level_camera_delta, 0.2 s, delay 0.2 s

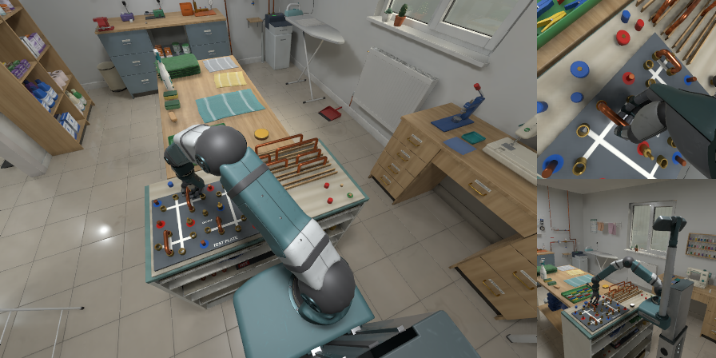R -343 711 486, -56 80 -21, 75 60 28, 12, tips 15 33 125, 24 59 126, 6 60 125. Base. Head -21 51. Camera 792, 0 78 62, 100 0 0

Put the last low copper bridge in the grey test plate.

R502501499500500500488t500508498i499496499m501497499
